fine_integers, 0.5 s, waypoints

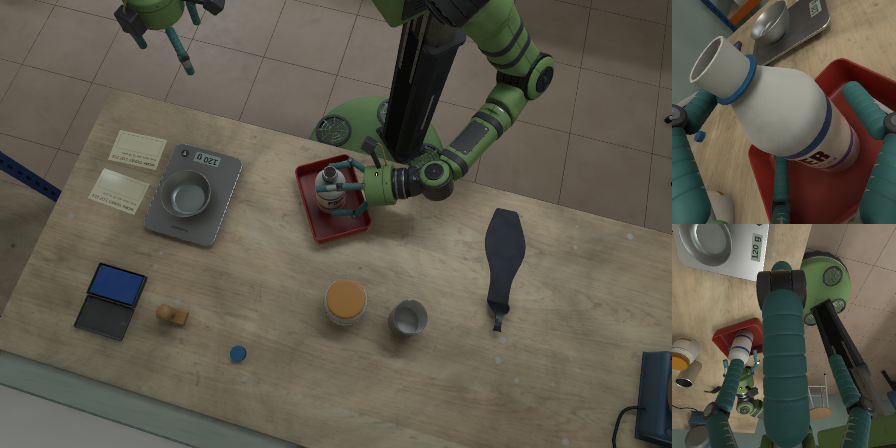R 484 11 340, 0 0 -100, 0 -100 0, 102. L 346 280 96, 82 -49 -30, -55 -81 -17, 102. Camera 498 608 1035, -14 -26 -96, -88 48 0
48394,1121,34003,-31415,-2,-5,10195,34565,27996,9611,22263,-8426,17122,10200

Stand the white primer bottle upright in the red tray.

48395,1128,33994,-31412,-5,-1,10200,32184,29333,10798,22321,-8362,16975,10200
